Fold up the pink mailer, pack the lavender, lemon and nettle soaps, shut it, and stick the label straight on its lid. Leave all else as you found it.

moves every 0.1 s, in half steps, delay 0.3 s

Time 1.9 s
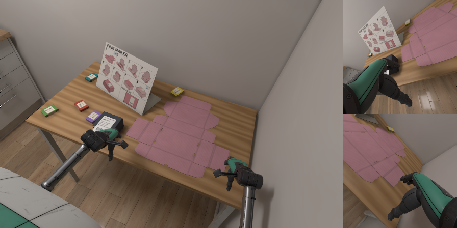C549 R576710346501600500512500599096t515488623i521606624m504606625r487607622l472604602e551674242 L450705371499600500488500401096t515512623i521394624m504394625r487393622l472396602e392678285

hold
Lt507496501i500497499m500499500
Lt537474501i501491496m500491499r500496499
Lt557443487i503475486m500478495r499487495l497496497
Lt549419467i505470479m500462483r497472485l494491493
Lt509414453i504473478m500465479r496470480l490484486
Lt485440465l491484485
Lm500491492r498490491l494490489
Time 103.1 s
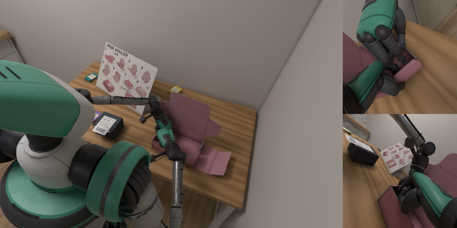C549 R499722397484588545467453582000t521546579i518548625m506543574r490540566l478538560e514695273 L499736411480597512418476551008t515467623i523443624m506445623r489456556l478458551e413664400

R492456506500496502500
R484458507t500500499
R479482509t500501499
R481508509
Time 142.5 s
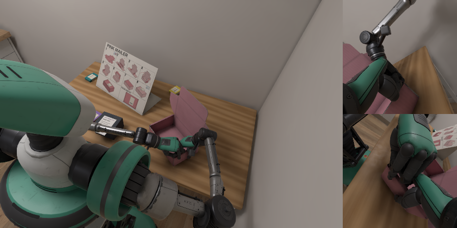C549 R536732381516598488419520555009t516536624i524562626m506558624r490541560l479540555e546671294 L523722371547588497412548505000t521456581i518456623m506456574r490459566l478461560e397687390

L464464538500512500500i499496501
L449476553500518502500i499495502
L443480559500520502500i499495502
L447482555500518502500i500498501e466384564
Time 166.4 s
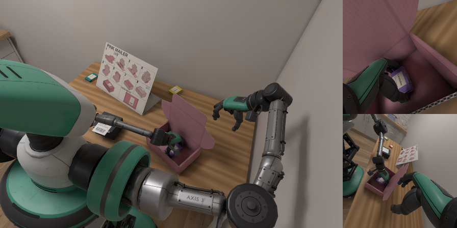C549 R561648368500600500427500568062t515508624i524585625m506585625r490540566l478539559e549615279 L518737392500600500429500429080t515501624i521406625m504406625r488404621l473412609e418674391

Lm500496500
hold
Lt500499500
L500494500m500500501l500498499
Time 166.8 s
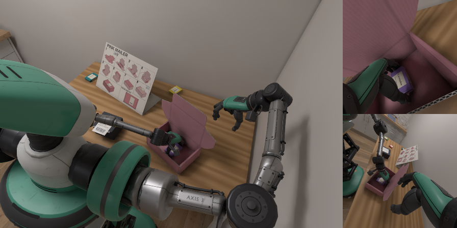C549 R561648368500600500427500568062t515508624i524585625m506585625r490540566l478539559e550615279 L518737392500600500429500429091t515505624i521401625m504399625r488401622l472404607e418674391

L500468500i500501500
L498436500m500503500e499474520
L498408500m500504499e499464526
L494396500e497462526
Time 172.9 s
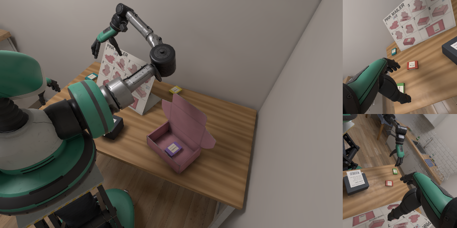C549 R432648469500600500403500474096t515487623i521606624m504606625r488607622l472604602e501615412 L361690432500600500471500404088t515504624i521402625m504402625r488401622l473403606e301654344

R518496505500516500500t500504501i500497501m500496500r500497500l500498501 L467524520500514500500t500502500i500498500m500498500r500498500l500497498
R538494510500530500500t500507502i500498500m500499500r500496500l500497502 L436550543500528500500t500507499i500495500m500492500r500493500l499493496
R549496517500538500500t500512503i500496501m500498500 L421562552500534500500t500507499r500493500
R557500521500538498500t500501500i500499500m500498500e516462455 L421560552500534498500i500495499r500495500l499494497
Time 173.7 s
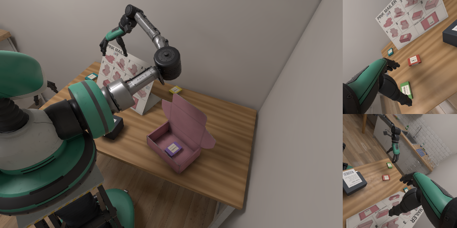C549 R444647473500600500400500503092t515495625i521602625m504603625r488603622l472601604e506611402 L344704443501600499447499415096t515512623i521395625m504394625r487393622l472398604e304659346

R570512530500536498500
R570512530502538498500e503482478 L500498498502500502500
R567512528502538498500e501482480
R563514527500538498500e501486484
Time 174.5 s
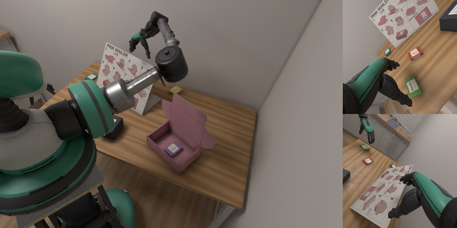C549 R472653485500600500417500556095t515492624i521602625m504602625r488603622l472601604e508605392 L336710448500600500438500422096t515512623i521394624m504394625r487393622l472396602e308660349

R553520519500538498500
R551522519500538498500
R549522519502538500500
R549526517502538500500
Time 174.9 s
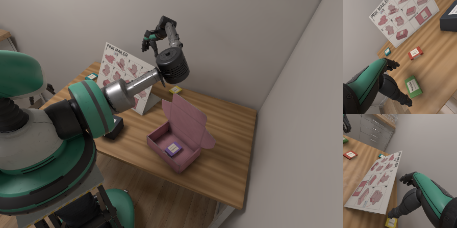C549 R485657490500600500436500577095t515492624i521602625m504602625r488603622l472601604e509605391 L336710448500600500438500422096t515512623i521394624m504394625r487393622l472396602e308660349

R545528515500538498500
R543528514500536498500
R541532514500536498500
R539534512500538500500e481478515
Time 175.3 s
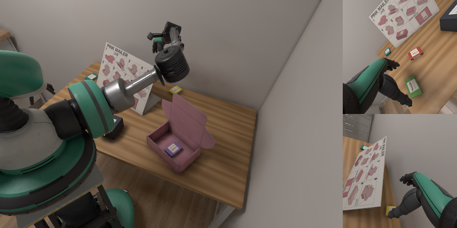C549 R496662494499600500460500592095t515492624i521602625m504602625r488603622l472601604e507603390 L336710448500600500438500422096t515512623i521394624m504394625r487393622l472396602e308660349

R537538512500538500500
R533542512500538498500
R532546510500538498500
R530550510500538498500
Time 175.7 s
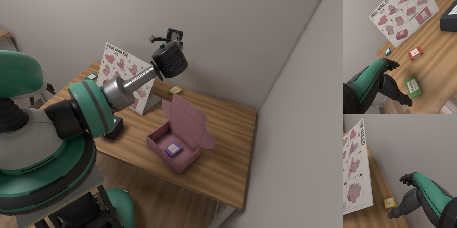C549 R505669497500600500487500599095t515492624i521602625m504602625r488603622l472601604e504599394 L336710448500600500438500422096t515512623i521394624m504394625r487393622l472396602e308660349

R528550510502538500500
R524552509502536500500
R522558507500538498500
R522566507500538498500
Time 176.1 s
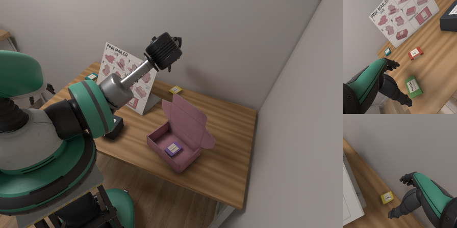C549 R511680500500600500515500599095t515492624i521602625m504602625r488603622l472601604e498596401 L336710448500600500438500422096t515512623i521394624m504394625r487393622l472396602e308660349

R520570509500538498500
R516572509500538500500e430526576
R514574509500538500500e428540576
R512574507500536498500e440550565
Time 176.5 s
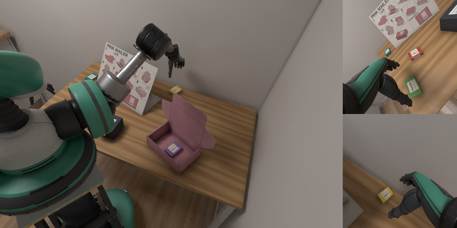C549 R516693502500600500542500591095t515492624i521602625m504602625r488603622l472601604e487597415 L336710448500600500438500422096t515512623i521394624m504394625r487393622l472396602e308660349

R508548502500522498500e464534536
Re487514513
R500498498500502500500
R500498498
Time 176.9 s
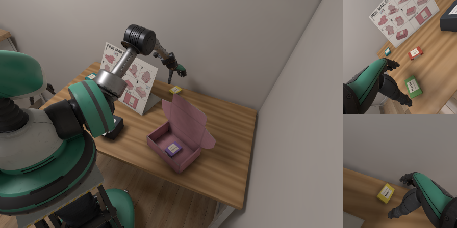C549 R518708504500600500564500577095t515492624i521602625m504602625r488603622l472601604e475606427 L336710448500600500438500422096t515512623i521394624m504394625r487393622l472396602e308660349

hold
hold
R502498498
R508496498
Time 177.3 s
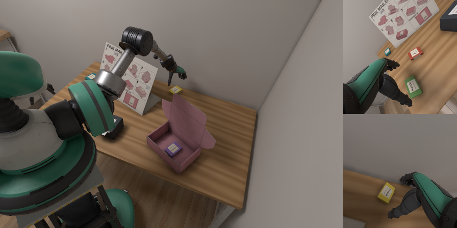C549 R518709504500600500565500576095t515492624i521602625m504602625r488603622l472601604e475606427 L336710448500600500438500422096t515512623i521394624m504394625r487393622l472396602e308660349

R516492497502502502500e527498485
R524492495502502504500e541502478
R530492494502502504500e549506475
R532498492502502504500e556512469
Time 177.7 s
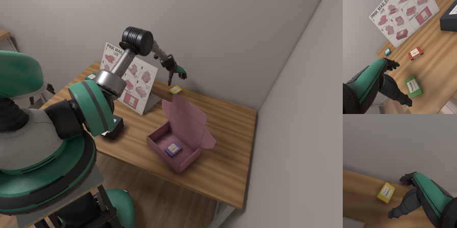C549 R519708504500600500565500576095t515492624i521602625m504602625r488603622l472601604e477606426 L336710448500600500438500422096t515512623i521394624m504394625r487393622l472396602e308660349

R530504494502502504500e558520467
R524514493502502504500e560532469
R518522497502502504500e556540469
R510528503502500504500e547548475
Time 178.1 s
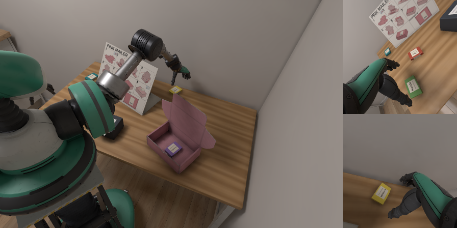C549 R526707502497600501567501575095t515492624i521602625m504602625r488603622l472601604e489608420 L336710448500600500438500422096t515512623i521394624m504394625r487393622l472396602e308660349

R500532508e539554480
R489532513502498502500e529554488
R481530519504498502500e521552491
R477528521504498500500e512548495
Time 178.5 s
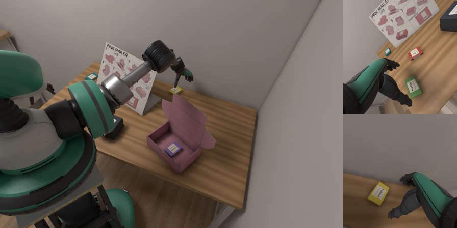C549 R529713502494600502567503574095t515492624i521602625m504602625r488603622l472601604e499618414 L336710448500600500438500422096t515512623i521394624m504394625r487393622l472396602e308660349

R475520523504498498500e506540498
R479514519504498498500e502530502
R483506513e500516502
R490504505e500510502
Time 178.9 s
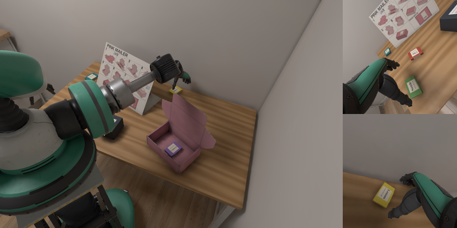C549 R525719506493600504566501575095t515492624i521602625m504602625r488603622l472601604e502629413 L336710448500600500438500422096t515512623i521394624m504394625r487393622l472396602e308660349

Re500502498
hold
hold
hold
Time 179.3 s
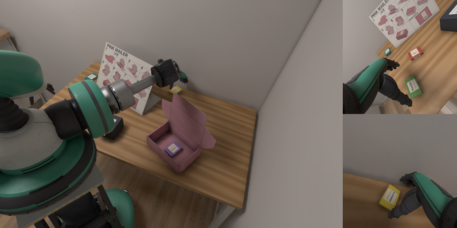C549 R522720509494600506566500575095t515492624i521602625m504602625r488603622l472601604e502631413 L336710448500600500438500422096t515512623i521394624m504394625r487393622l472396602e308660349

hold
R498522506 L502546500500502500500
R497544510500502500500 L504594500500504500500
R497550510 L504612500500504500500e532538506
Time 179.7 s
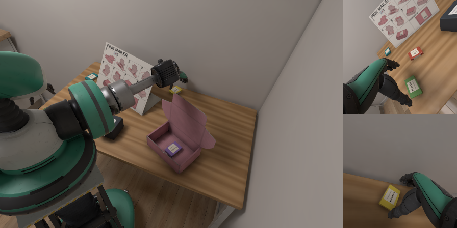C549 R522720509494600506566500575095t515492624i521602625m504602625r488603622l472601604e502631413 L336710448500600500438500422096t515512623i521394624m504394625r487393622l472396602e308660349

R498540508 L502598502e532530508
R498530504 L500572500500502500500
R500524500 L500548498
R500520500 L500520500
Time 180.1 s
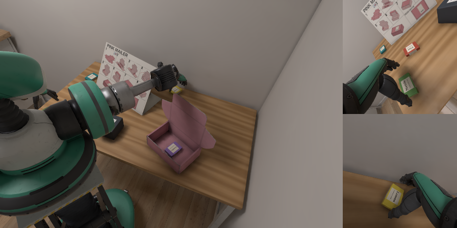C549 R522729511493600505566500575095t515492624i521602625m504602625r488603622l472601604e501641415 L336728448500600500436500423096t515512623i521394624m504394625r487393622l472396602e314667350

R500520500
hold
hold
R500502498
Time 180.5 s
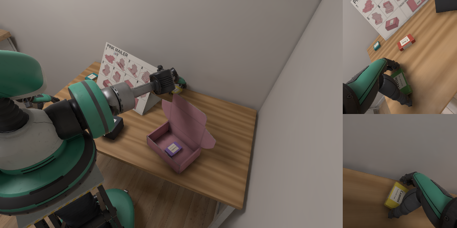C549 R521734511493600505566500575095t515492624i521602625m504602625r488603622l472601604e499646416 L336737448500600500435500424096t515512623i521394624m504394625r487393622l472396602e317670351

hold
hold
hold
L502500500
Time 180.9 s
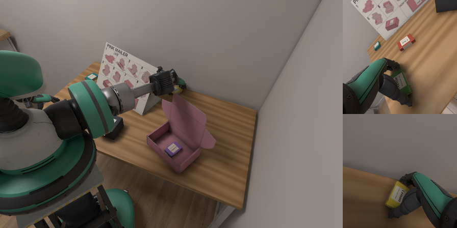C549 R522735511494600506566500575095t515492624i521602625m504602625r488603622l472601604e499646416 L336737448500600500435500424096t515512623i521394624m504394625r487393622l472396602e317670351

Rm499500501
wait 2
Rt500507500i500493500m500495500r500496500l500496502 Lt500491501i500505501m500505500r500505500l500503502
Rm500496500
Rt500506500i500494500m500495500r500496500 Lt500492501i500507501m500505500r500505500l500503502
Rt500507500i500494500m500495500r500496500l500498501 L500498500t499494500i500506500m500505500r500505500l500504502
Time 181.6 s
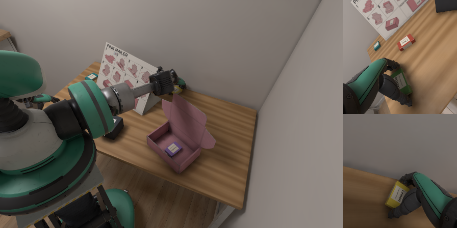C549 R521735511494600506566499575092t515494624i521600625m504602625r488602622l472600604e499646416 L336737448500600500435500424096t515510624i521396625m504395625r488394622l472396603e317670351

Rt499507500i500494500m500495500r500496500l500498501 Lt500494500i500505500m500505500r500505500
Rt499502500i500499500m500494500r500496500l500497501 Lt500495500i500504500m500505500r500505500l500503501
Rm500494500r500496500l501496502 Lt500494500i500505500m500505500r500505500
Rm500494501r500496500 Lt500499500i500501500m500505500r500505500
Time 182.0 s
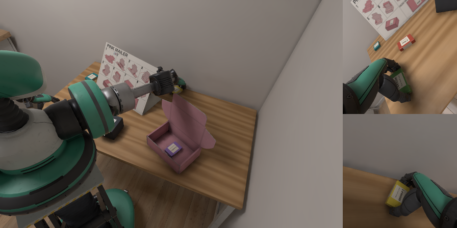C549 R522735511494600506566499575080t515501624i521593625m504598625r488596622l472597606e499646416 L336737448500600500435500424081t515500624i521405625m504402625r488402622l472401605e317670351

Rm500494501r500496500l500495502 Lm500505500r500505500l500504502
Rr500496500l500491501 Lt500495500i500502500m500501500r500505500l500507503
Rr500501500l500493501 Lt500488500i500505500
Rm500495500l500495500 Lt500484500i500507500m500501500r500501500
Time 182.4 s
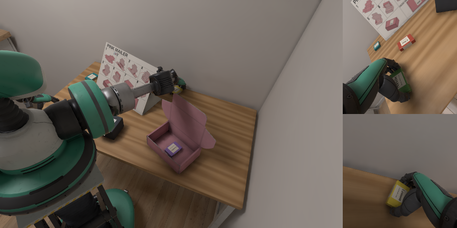C549 R522735511494600506566499575079t515500624i521594625m504595625r488592622l473592608e499646416 L336737448500600500435500424078t515499624i521406625m504407625r488408622l472404606e317670351

Rl500495500 Li500507501m500502500
Rm500499500 Lm500503500
Rt501507501i500496501l500507500
Rt501512501i500494501m500498500 Lt499487500
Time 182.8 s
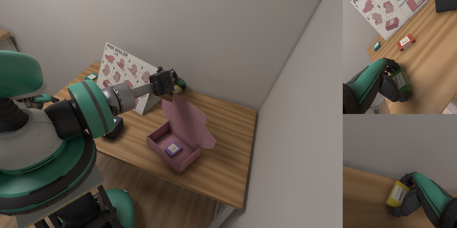C549 R522735511494600506566499575078t515500624i521593625m504593625r488593622l473582609e499646416 L336737448500600500435500424076t516497624i521406625m504406625r487407621l472410609e317670351

Rt501515501i500492501m500496501r500499500
Rm500495500r500499500
Rt500513500
Ri500491500
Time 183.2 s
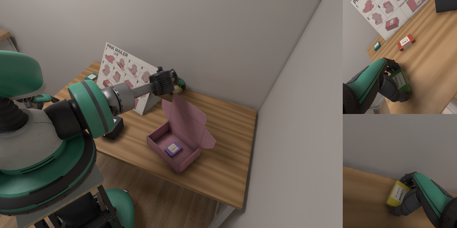C549 R522735511494600506566500575076t515503624i521593625m504593625r488593622l472589609e499646416 L336737448500600500435500424076t515497624i521406625m504406625r487407621l472410609e317670351

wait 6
R500492498 L500490500
R500476496 L500472500
R509452490 L498446496502498500500
R521430479 L493418490500496500500
R522410473502494498500 L477420473500488500500
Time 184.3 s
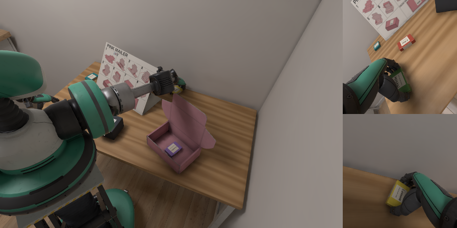C549 R522734511494600506566500575075t515502624i521593625m504593625r488593622l472589609e500643415 L336736448500600500435500424076t515497624i521406625m504406625r487407621l472410609e316669351

R503396476504486496500 L455448449500476500500e431482436
R485392477506480494500 L440476433500468500500e430488418
R477390481506476494500 L438482428500464500500
R475388485506476494500 L440480431500464500500
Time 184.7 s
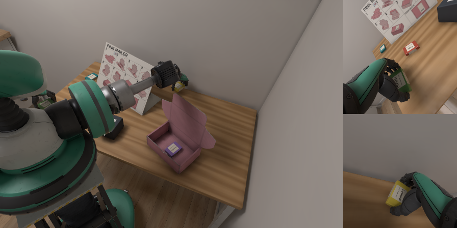C549 R525719507495600507564498577075t515502624i521593625m504593625r488593622l472589609e503624412 L333721445500600500440500420076t515497624i521406625m504406625r487407621l472410609e304665342

R473392486508474494500 L440482429498464500500
R469394488508474494500 L440480431498466500500
R462394492508474494500 L440480433498466498500
R454396493508472494500 L440482433500464498500
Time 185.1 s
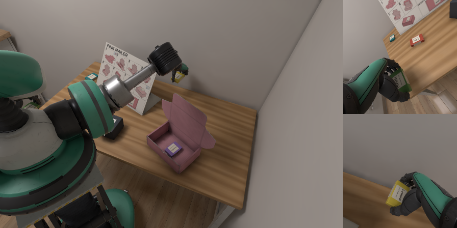C549 R520696503498599511550491586075t515502624i521593625m504593625r488593622l472589609e502604403 L320717430500600501463501407076t515497624i521406625m504406625r487407621l472410609e293662323

R446402495510468497500 L438482428500464500500
R436410496510466497500 L438480426498464500500e484470421
R426418498510466497500 L438480428498464500500
R416432497508466496500 L438480430500466500500
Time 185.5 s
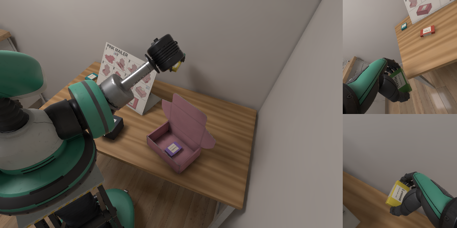C549 R512674501500598518531483593075t515502624i521593625m504593625r488593622l472589609e503596391 L307713415500600501489501401076t515497624i521406625m504406625r487407621l472410609e288659306

R406450497508466498500 L440482433500466500500
R398468494508466500500 L440482433498464500500
R392484490506468500500 L440482431498464500500
R393498484504472500500 L440480431498466500500
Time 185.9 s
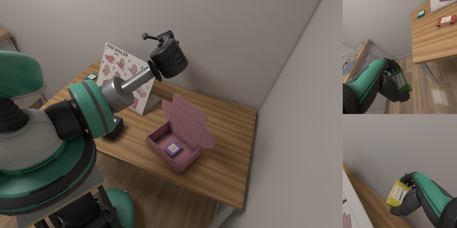C549 R496658501498597524506476597075t515502624i521593625m504593625r488593622l472589609e506597384 L294709399500600501515501401076t515497624i521406625m504406625r487407621l472410609e287653289

R393508480504476500500e487486511 L440480433500466500500
R395514478502478500500e481480515 L440482431500464500500
R395522474500478500500e481482521 L438482428498464500500
R397526472500480500500e485488523 L453484445498474500500
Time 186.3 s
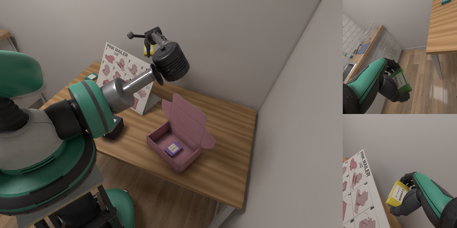C549 R473655498492596527485472595075t515502624i521593625m504593625r488593622l472589609e506596385 L281704385500600500541500409076t515497624i521406625m504406625r487407621l472410609e289646276

R400530468500484500500e490500528 L477490475500488500500
R402534467500486500500 L494498494
R402534467498486500500
R404534465498486500500
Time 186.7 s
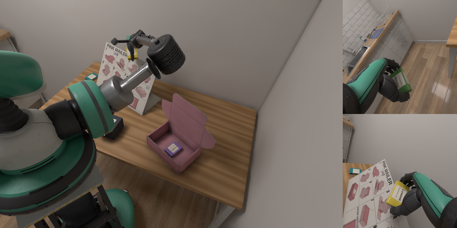C549 R450660493490596527470472591075t515502624i521593625m504593625r488593622l472589609e502594390 L270701372500600500560500420076t515497624i521406625m504406625r487407621l472410609e292640268

R404536461498488500500
R404536457498490500500
R406534457498490498500
R406536457498488498500
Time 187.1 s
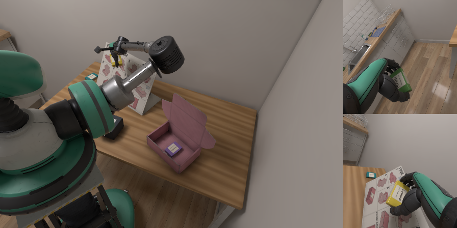C549 R429667486488596524461473588075t515502624i521593625m504593625r488593622l472589609e504603399 L270701372500600500560500420076t515497624i521406625m504406625r487407621l472410609e292640268

R404536455496488498500e482610567
R414532457496492498500
R432526462498496500500e468682540
R440522467498496500500e452654527
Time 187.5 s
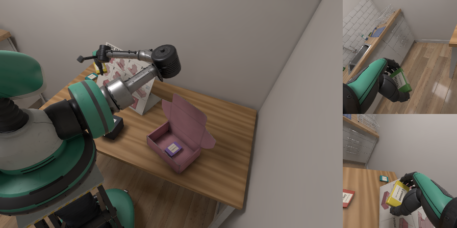C549 R408675476487597522454475585075t515502624i521593625m504593625r488593622l472589609e502622413 L270701371500600500560500420076t515497624i521406625m504406625r487407621l472410609e292640268

R430522462498492498500e435626524
R416528453496492498500e416610525
R409532449496494498500
R405532445496494498500
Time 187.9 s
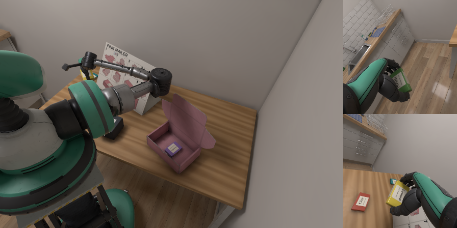C549 R393681469488597519451477584075t515502624i521593625m504593625r488593622l472589609e492656420 L270701372500600500560500420076t515497624i521406625m504406625r487407621l472410609e292640268

R407528445496494498500
R409526443494494496500
R411526443494494496500
R411526443494494498500
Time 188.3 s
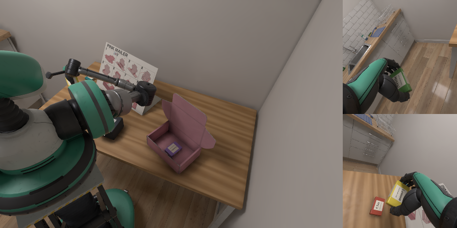C549 R374688458489598515446481582075t515502624i521593625m504593625r488593622l472589609e472673424 L270701372500600500560500420076t515497624i521406625m504406625r487407621l472410609e292640268

R409524441494496498500
R409522441494496496500e402516493
R409520439494496496500e404506493
R411518439494498496500e404498491
